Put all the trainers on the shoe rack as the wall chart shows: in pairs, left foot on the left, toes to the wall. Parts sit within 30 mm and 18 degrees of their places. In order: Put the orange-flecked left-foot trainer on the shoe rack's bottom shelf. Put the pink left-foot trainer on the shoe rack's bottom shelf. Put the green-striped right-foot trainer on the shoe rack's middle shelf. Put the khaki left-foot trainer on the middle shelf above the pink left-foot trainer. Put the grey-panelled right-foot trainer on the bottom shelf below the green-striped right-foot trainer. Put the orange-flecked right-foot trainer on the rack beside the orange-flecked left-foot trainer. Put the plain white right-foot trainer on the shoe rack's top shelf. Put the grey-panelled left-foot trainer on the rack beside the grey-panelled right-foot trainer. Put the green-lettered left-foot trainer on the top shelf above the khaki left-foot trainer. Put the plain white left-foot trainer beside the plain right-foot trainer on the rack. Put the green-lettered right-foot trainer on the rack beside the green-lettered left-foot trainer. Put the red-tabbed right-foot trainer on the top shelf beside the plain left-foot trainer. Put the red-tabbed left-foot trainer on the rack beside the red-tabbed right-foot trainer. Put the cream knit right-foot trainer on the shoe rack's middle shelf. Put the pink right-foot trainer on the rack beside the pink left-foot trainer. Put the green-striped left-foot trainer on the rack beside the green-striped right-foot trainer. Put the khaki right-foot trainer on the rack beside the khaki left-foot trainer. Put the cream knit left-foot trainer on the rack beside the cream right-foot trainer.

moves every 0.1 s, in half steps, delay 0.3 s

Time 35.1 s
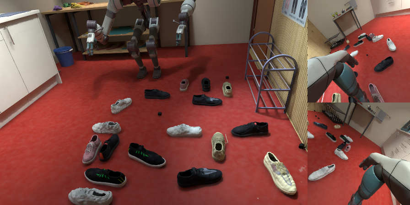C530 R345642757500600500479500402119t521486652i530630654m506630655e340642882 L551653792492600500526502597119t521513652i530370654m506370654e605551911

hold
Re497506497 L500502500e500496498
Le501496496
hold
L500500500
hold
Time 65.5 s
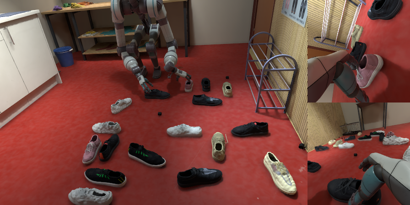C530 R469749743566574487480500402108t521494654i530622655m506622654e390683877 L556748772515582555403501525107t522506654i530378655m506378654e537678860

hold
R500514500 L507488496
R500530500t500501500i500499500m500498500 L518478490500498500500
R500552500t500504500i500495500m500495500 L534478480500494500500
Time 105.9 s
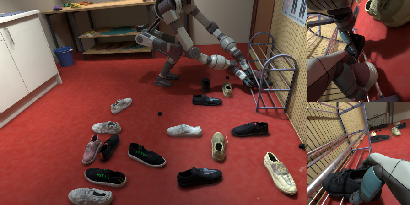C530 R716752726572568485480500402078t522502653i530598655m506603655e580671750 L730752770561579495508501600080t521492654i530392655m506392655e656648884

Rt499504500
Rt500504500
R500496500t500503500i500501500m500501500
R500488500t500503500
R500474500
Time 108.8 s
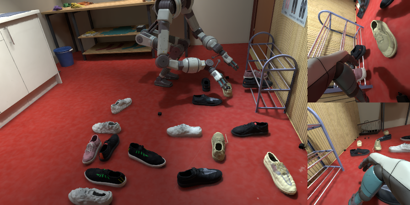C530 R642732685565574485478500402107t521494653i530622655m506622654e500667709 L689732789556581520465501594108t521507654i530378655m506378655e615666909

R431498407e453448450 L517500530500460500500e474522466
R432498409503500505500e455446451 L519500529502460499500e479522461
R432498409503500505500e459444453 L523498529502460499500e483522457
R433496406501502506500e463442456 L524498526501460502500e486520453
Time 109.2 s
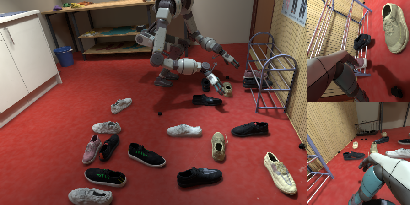C530 R627732666562577485477500403107t521494653i530622655m506622654e489656698 L691731796547581535440501580108t521507654i530378655m506378655e608671903

R431496407e466442459 L529498526501460502500e491518451
R432496409500502504500e469440460 L530498525500460500500e497516448
R432498409501502506500e471440461 L534500523500460500500
R433496406e475442463 L538498522500460500500
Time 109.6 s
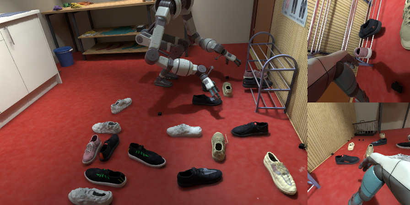C530 R613731646560579486476500403107t521494653i530622655m506622654e481644688 L695731803534581547419500559108t521507654i530378655m506378655e605675894

R431498407501502506500e479444466 L539498521500460500500
R432496409501502506500e482446469 L541498520502460499500
R432496409e485446470 L542498517500462500500
R431498407500500504500 L541500515500462500500
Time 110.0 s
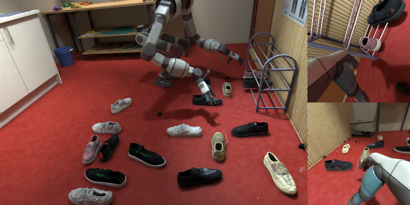C530 R600731629557581486476500403107t521494653i530622655m506622654e476635682 L701731808521582553407500536108t521507654i530378655m506378655e605677886

R431498407501502506500 L538508514500464500500
R432498409501502506500e498454474 L531518509500472500500
R432496409501502506500 L522532505500482500500
R431496407501502506500 L511534504502490499500
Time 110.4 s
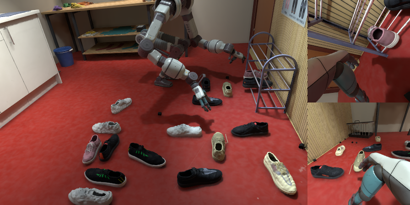C530 R586730609555583486475500403107t521494653i530622655m506622654e473624676 L709730813505582557400500508108t521507654i530378655m506378655e609679874

R432498409 L504524500
R439506418502502504500 L502510499500500500500
R448520432500502504500e520502490 L500504500
R465530453500500504500e521518498
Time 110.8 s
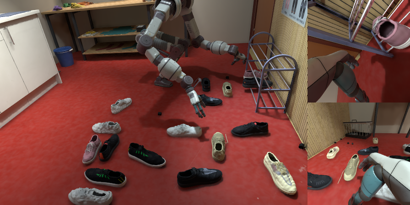C530 R571730590551585486474500403107t521494653i530622655m506622654e473615671 L713736814496582557400500493108t521507654i530378655m506378655e612678866

R481534476e517530507
R492528493e511526508
hold
R500504500
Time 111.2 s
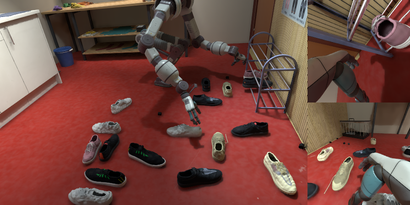C530 R560733575549586487474500403107t521494653i530622655m506622654e476615669 L714737814495582557400500492108t521507654i530378655m506378655e612678865

hold
hold
hold
hold
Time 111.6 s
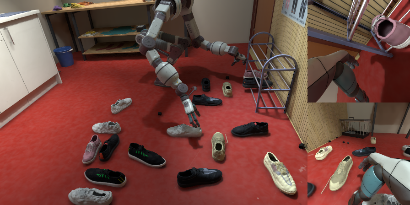C530 R559737574549586487474500403107t521494653i530622655m506622654e478619670 L714737814496582557400500493108t521507654i530378655m506378655e612678865

B498496500
B494489499
B491481498
B488474498
B485470498
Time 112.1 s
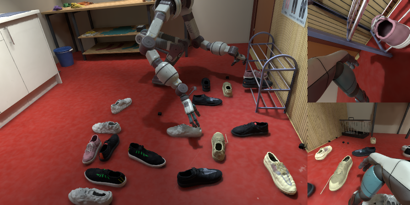C530 R558737574548587487474500403107t521494653i530622655m506622654e477619670 L713737814495582557400500492108t521507654i530378655m506378655e611678865

R500500500 B484467498
B484467498
B485470498
B487474498
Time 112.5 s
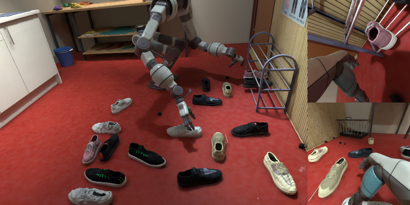C530 R547737566548587487473500404107t521494653i530622655m506622654e468619664 L703737805496582557400500493108t521507654i530378655m506378655e603678858

B491480498
B494487499
B498495499
B499495493
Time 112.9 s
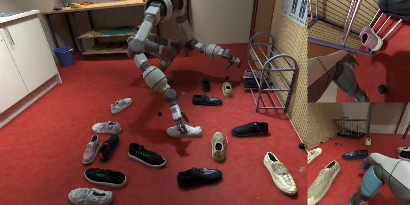C530 R535737557548586486473500404107t521494653i530622655m506622654e455619655 L692737795496582557400500494108t521507654i530378655m506378655e592678849

B499489482
B497480470
B495473461
B494469455
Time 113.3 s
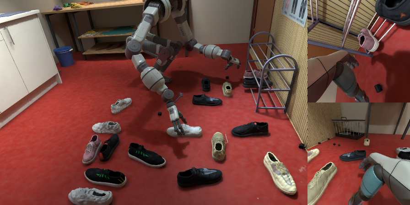C530 R529737554548587485471500404107t521494653i530622655m506622654e451619653 L689738791497582557400500495108t521507654i530378655m506378655e589678845

B493468452
B494468452
B495471457
B496476465
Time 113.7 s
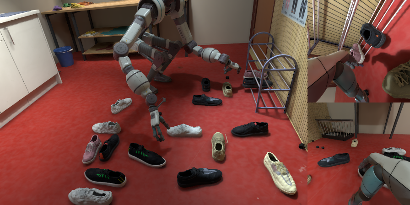C530 R491737542546587480460500408107t521494653i530622655m506622654e428619649 L678737758504582557400500507108t521507654i530378655m506378655e585678826

B497483475
B498492486
hold
hold
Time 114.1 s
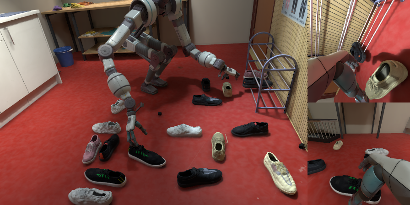C530 R449737535544586475449500414107t521494653i530622655m506622654e396619649 L661737725511582557402500519108t521507654i530378655m506378655e577678801

hold
hold
hold
hold
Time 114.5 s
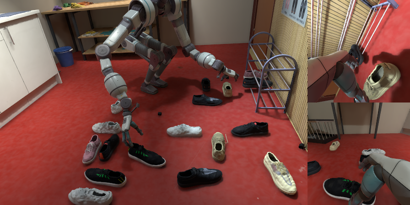C530 R447737535543586474449500414107t521494653i530622655m506622654e394619649 L661737724511582556402500520108t521507654i530378655m506378655e577678800

R500502500 L500502500
R500516500 L499516499
R499536501 L497534497i500502500m500501500
R497562503500502500500 L496560496t500496500i500505500m500505500e517494498
R496578501t500502500i500498500m500498500 L497576494500502500500t500493500i500508500m500508500e526492496
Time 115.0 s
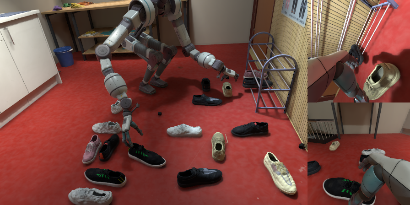C530 R447737535543587474448500414107t521494653i530622655m506622654e394619649 L661738724511582556402500520108t521507654i530378655m506378655e577678800

R499586501t500506500i500495500m500495500 L499584499t500490500i500510500m500510500e513494488
R500582500t500509500i500492500m500491500 L497580497t500490500i500510500m500511500
R501570501t500511500i500490500m500490500 L499570499t500491500i500511500m500511500
R500556503t500511500i500490500m500489500 L500558500t500491500i500511500m500511500
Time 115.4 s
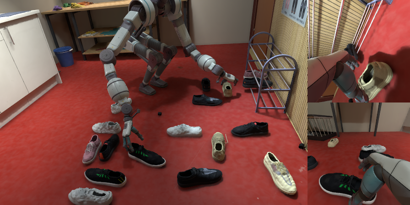C530 R446751535543587474448500415105t521495653i530620655m506621654e400629652 L660751723512581557402500521097t521501654i530385655m506384655e579677799

R500534500t500511500i500489500m500489500 L500534500t500491500i500511500m500511500
R501516501t500511500i500489500m500501500 L500514500t500492500i500499500m500511500
Rt500510500i500502500m500503500 Lt501498500i500502500m500501500
Rt500503500i499498500m500498500 L499506501t502486499i500508499m500502499
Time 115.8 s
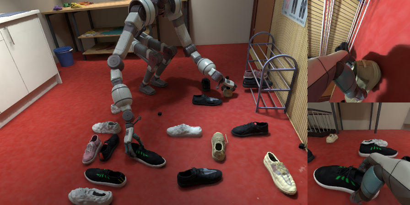C530 R446764535543586474448500415081t522508653i530609655m506611654e413642655 L660765723512582557402500520073t521490654i530397655m506398655e579677794

Rt500513499i499490499m500492499 Lt503476498i500517498m501506498
Rt501522498i499479499m500487499 Lt503473497i500518498m501509498
Rt501526497i499480498 Lt504471496i500521498m501512498
Rt501528496i500479498m500488499 Lt504471496i500520497m500512498
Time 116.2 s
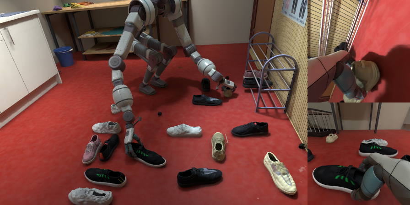C530 R446765535543586474448500415075t522513653i530607655m506611654e415644655 L660765723512582556402500521069t520488653i530399654m505400655e579677793

Rt501529496m500489499 L500500500i500520497
R500492500 L499492501t504472496
R500478500i499481498 L499478501
R499450499e454454488 L500452500
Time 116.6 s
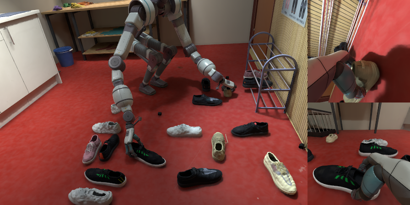C530 R446765535543586474448500415068t522515653i530602654m506606654e415645655 L660765723512582556402500521063t520485653i530402654m506403654e579677793

R499426499e436432483 L501426499
R497400497e426412478 L501404499
R501392501e426402478 L500394500
R510392508e434404481 L499394501501504499500
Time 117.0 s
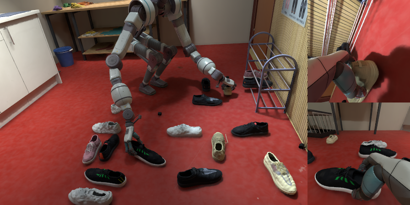C530 R446759535542587473447499415066t520516653i530600655m505605654e410641655 L660759723512582556402500521061t523485653i530403654m506404654e578677796

R520406522e446410485 L493406504501510499500
R539428543e456430494 L485430511503518500500
R555448563500500497500e466450501 L475452514503528500500t500472496i499518497
R567466580e474472507 L468466518503534500500
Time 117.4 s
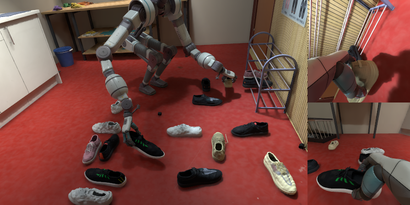C530 R447738537542587473447499415065t520516653i530600655m505604654e395622651 L659738723514582555403501523061t523485653i531403654m506405654e579677802

R572470583e480484510 L464472517503538500500
R575474586500500497500e487490506 L462474518503538500500
R574474584e491496505 L462476518501538499500e514480584
R574474584499500499500e494502508 L460476518500540500500
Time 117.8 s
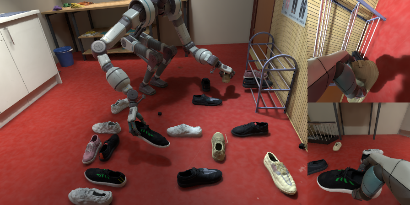C530 R461727553542587473447500415065t520516653i530600655m505604654e387610652 L653727726527582551412500547061t523485653i530403654m505404654e580676820

R574474587e497512511 L458474516501540501500
R574474587500502497500t504527496i499484498e501522513 L457474518503538500500
R574476587e502526514 L454476518501538499500
R575476586e506534516 L452476519500538500500
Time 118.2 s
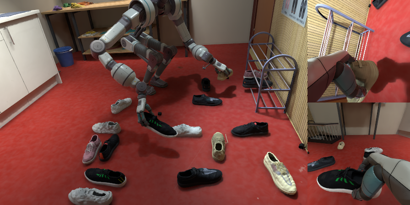C530 R474723569542587472446499416065t520516653i530600655m505604654e386610653 L646723729540581543426500568061t523485653i530403654m505404654e583673834

R574474584e509540519 L452476519500538500500
R572474586500500497500e513546520 L450476519500540500500
R574476587e519554524 L450474519501540499500
R574478587497500497500e523560525 L447476522501540499500t499472495
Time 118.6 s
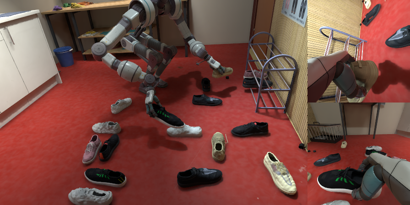C530 R491717589542586472445500416065t521516653i529600655m505604654e387618657 L635717732551581529451500587061t523485653i530403654m505404654e587663854

R574476584e530564527 L445476520500538500500
R572476586500502497500e534566529 L444476521500538500500
R572476586e541568530 L442474523500540500500
R572476586e545570532 L442474526500540500500
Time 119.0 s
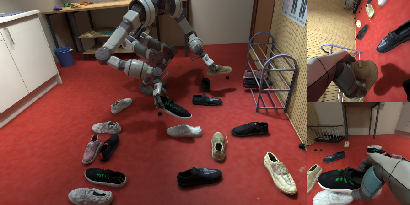C530 R504713605543586471445499417065t521516653i529600655m505604654e390627661 L626712736558580515475500597061t522485653i530403654m505404654e592655865

R572476586499500499500e552572534 L441476527500540500500
R574476587e558572534 L441476527500538500500
R572476586e562570536 L441478527500538500500
R567478580500500497500e562562536 L449480524500532500500
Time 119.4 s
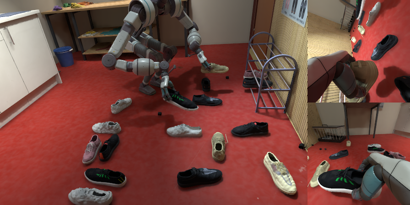C530 R520708623543586471444500417065t521516653i529600655m505604654e398642667 L613707740560580498504500600061t521484653i530403654m505404654e598642877

R559480571500502497500e558552531 L459484521500526500500
R542486549 L475490512500516500500
R524492527
R509496510 L500500500500502500500
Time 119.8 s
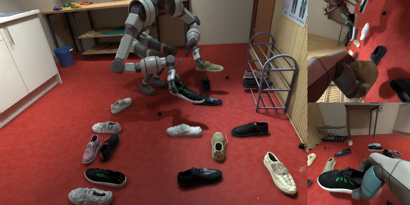C530 R534703640543585470443500418065t521516653i529600655m505604654e411657674 L601702745557580483529500596061t521484653i530403654m505404654e604628885

hold
hold
hold
L500498500499500499500
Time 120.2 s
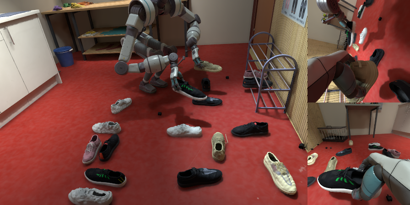C530 R539702646543585470443500418065t521516653i529600655m505604654e418662678 L599702746556580480534500594061t521484653i530403654m505404654e606624886

B501502505
R499498501499500499500 B503509518
B505517535
B508525550
B509529559
